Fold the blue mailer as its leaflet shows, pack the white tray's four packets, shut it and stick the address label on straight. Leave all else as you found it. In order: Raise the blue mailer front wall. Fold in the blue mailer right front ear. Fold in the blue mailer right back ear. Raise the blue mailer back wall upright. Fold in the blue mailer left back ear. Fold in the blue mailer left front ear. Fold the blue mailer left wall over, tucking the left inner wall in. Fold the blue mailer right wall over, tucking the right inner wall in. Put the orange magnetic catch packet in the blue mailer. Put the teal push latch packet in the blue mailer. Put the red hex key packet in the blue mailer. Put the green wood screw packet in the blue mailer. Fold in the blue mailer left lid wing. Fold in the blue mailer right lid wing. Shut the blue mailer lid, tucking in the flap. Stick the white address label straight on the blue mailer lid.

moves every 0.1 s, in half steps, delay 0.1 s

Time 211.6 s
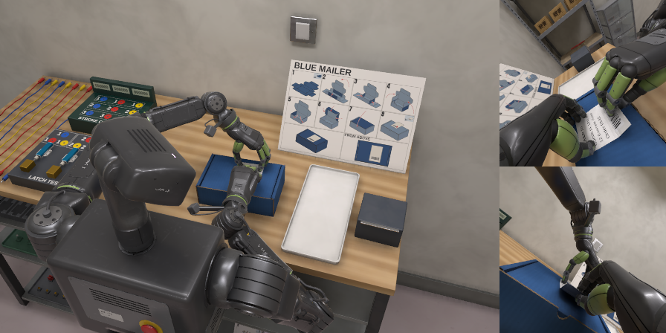C542 R484727488518567572516426565000t515540624i521554625m504554626r488556621l473550609e523750393 L488729506500600492402502522044t515483624i521424625m504424625r487424621l472422609e400683481

Rt500489500i500510500m500511500r500511500l500515500 Lm500499501
Rt500484500i500511500m500512500l499515500
Rt500485500l500510500
Rt500488499l500507500 Lm500498501
Rl500504500 Lt499499500
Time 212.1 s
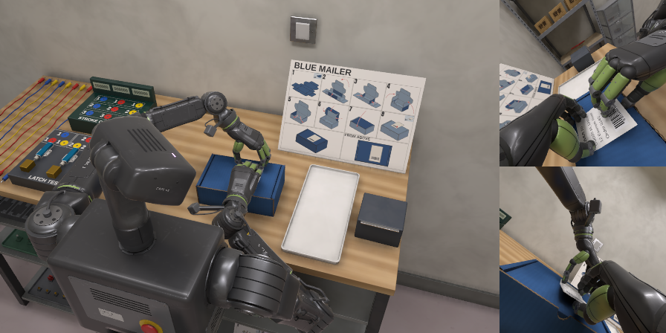C542 R484728488518567572516426565026t515526623i521566625m504567626r488567621l473567609e523749393 L488729506501600492402502522044t516483624i521424625m504425625r487424621l472422609e400683481

Rt500493500
R498498493
R498498490t500497501
R495498485t500499501 Lm500498501
R495498479
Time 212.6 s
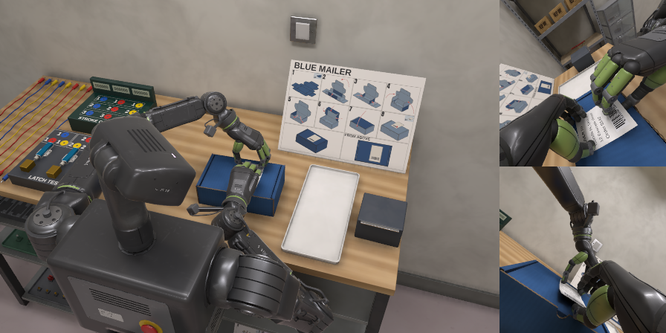C542 R483727485518567572516426565029t515522624i521566625m504567626r488567621l473569609e523750392 L488729506501600492402503522044t515483624i521424625m504424625r487424621l472422609e400683481

R493498475t499501501
R493496472 Lm499497501
R491492465t499501501
R488488454e495508487
R486488453t500502500e494508489 Lt499499500
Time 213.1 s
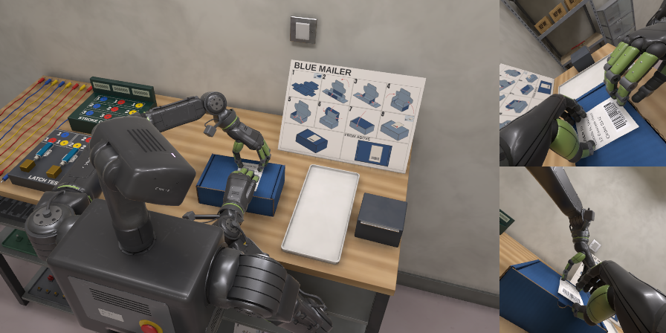C542 R481725475518567572516426565027t515525625i521566625m504567626r488567621l473569609e522752388 L488729506501600492402503522044t515483624i521424625m504424625r487424621l472422609e400683481

R488490459e491506486 Lt499499501
R492492473e492504490
R497496489t500501500 Lm500497501
hold
R500498500 Lm501498501
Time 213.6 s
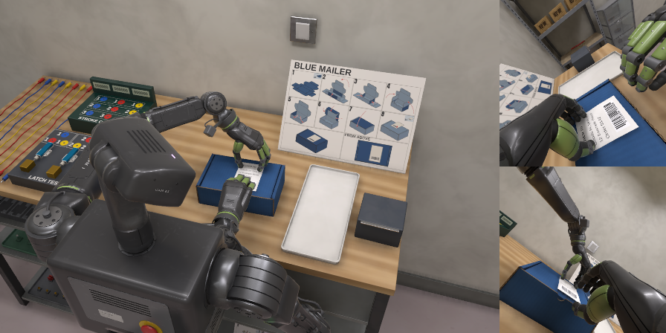C542 R479724471518567572516426565025t515526625i521566625m504567626r488567621l473569609e520753386 L488729506501600492402502522044t515482625i521424625m504423626r487424621l472422609e400683481

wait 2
R500500500
Lt499499500
R500500500
Lt499500499
Lm500499500
R500500500
L497514497m500499501
L495512490t499499500
L492512482
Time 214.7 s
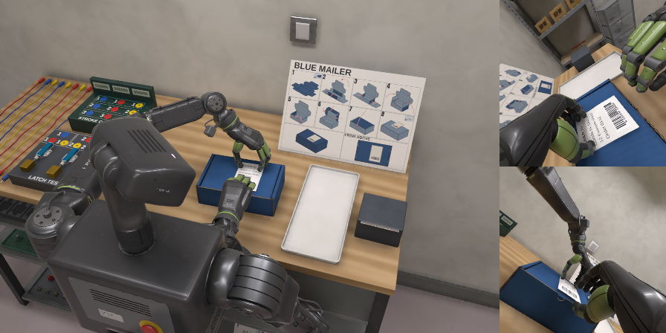C542 R479724471518567572516426565025t515526625i521566625m504567626r488567621l473569609e520753386 L488729506501600492402503521044t514483624i521424625m504424625r487424621l472422609e400683481

L490512472
L487512464
L487512461t503499501
L487512461t505500501
L487512461t506500501
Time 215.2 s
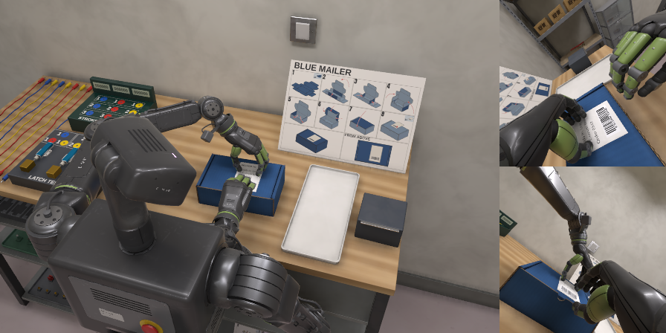C542 R479725471518567572516426565025t515526625i521566625m504567626r488567621l473569609e520753386 L486730498501600492402503522043t512481624i521424625m504423625r487424621l472422609e393683482

L487510461t505501501
L487510461t505501501
L488512462
L487512461t505502500
L487512464
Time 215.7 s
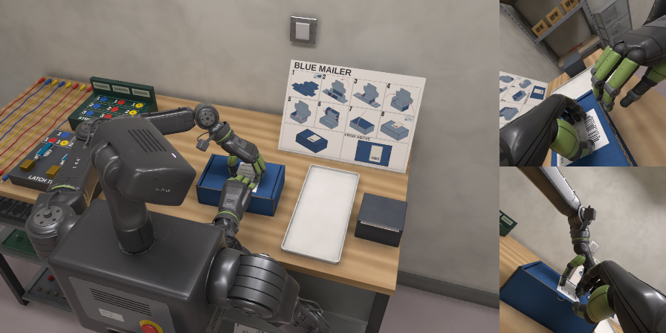C542 R479725471518567572516426565025t515526625i521566625m504567626r488567621l473569609e520753386 L483730489501600492402503522043t514481625i521424625m504423626r487424621l472422609e388682482

L489510468497502500500
L489510474
L494510483m501500500
Lm501500500
Lt503502501m500501500
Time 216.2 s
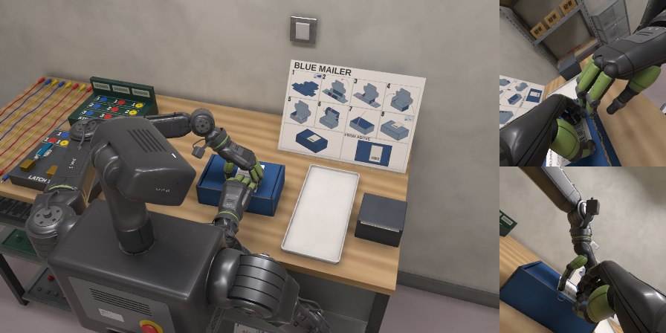C542 R479725471518567572516426565025t515526625i521566625m504567626r488567621l473569609e520753386 L482730485501600492403503522044t516482624i521424625m504423626r487424621l472422609e386683482

Lm499500500
Rt500495500i500506500m500505500r500506501l500506500 L496506496t503508500i500494500m499493500r500493500l500493500
R498500496t500483500i500518500m500517500r500513501l500518500 L491490498t503518500i500486500m500486500r500485500l500485499
R497500492t500482500i500518500m500517500r500518500l500515500 L487470502t502521499m500485500
R495500487r500512500 L474452511t498512499m500489499
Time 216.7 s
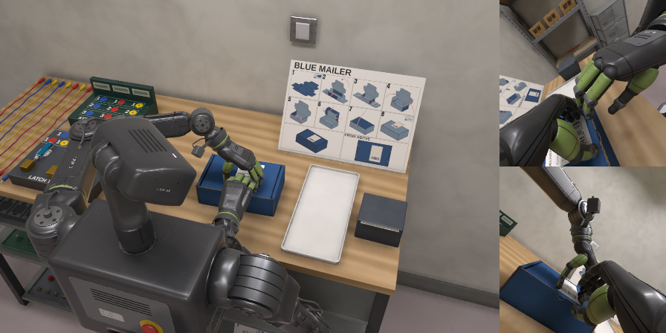C542 R479725470518567572516426566057t515511625i521583625m504583626r488582622l473585610e520753386 L480726485501600491403503523075t518500624i521411625m504410626r487410622l472407608e385682482

R495502485r500507500l500504500 L454446521t497501500m500497500
R495502485 L438452530t497496500e452476494
R494502486e498502493 L427458536
R494502486e498498490 L425460537m500501500
R495502487 L431460537
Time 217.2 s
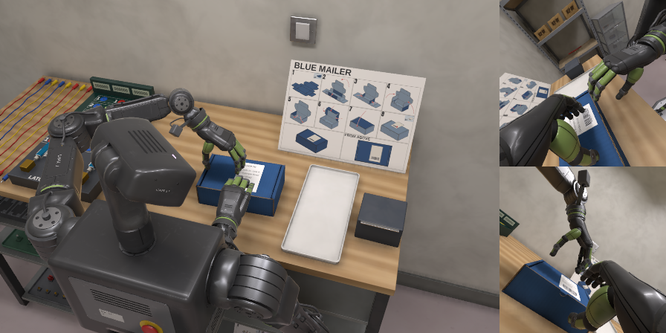C542 R477726467518567572516426565062t515508625i521585625m504585626r488585622l472588610e520754383 L464715494502600491403503523073t515497624i521410625m504409626r487409621l472407608e372676480

R498504487 L442472528
R499502489 L457478520
L478486510
hold
L501498499
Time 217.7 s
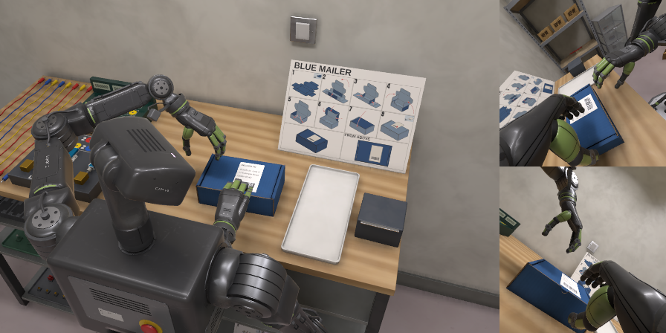C542 R477726465518567572516426565062t515508625i521585625m504585626r488585622l473588610e520754381 L455710499501600491403503523073t515497624i521410625m504409625r487409621l472407608e366675479

L501498499
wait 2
R498498496 L501498496
hold
L503498497
hold
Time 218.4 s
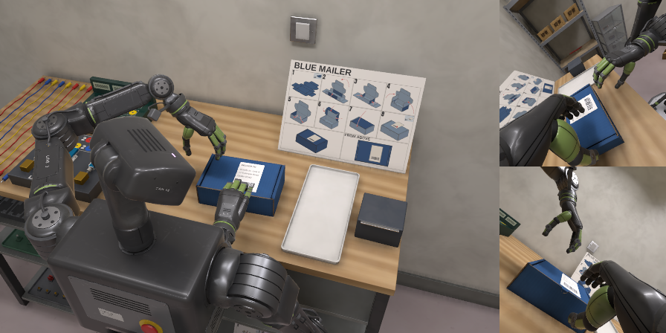C542 R477726465518567572516426565062t515508625i521585625m504585626r488585622l473588610e519754381 L455710499501600491403503523073t515497624i521410625m504409625r487409621l472407608e366675479

hold
hold
hold
hold
hold
